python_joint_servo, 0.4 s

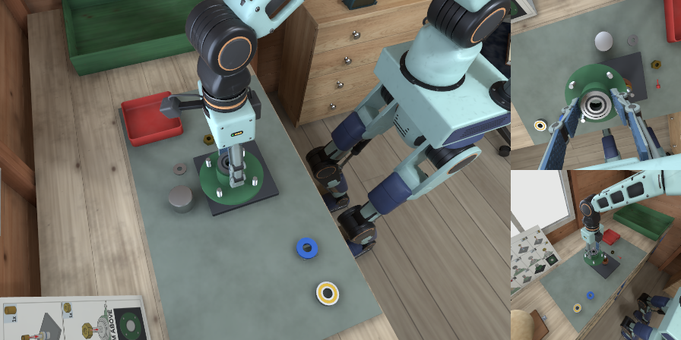R joints -8 32 3 89 -2 59 11, 559 90 209, -1 0 -100, 0 -100 0, 57. Torso joints 364. Base. Camera 651 424 748, -21 -48 -85, -93 35 3
arm.servo_j([-0.138, 0.565, 0.046, 1.559, -0.030, 1.024, 0.191])
arm.gripper.move(0.057)
torso.move(0.364)
base.move(0.000, 0.000, 0.000)

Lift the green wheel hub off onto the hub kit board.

arm.servo_j([-0.260, 0.732, 0.055, 1.377, -0.041, 1.032, 0.320])
arm.gripper.move(0.044)
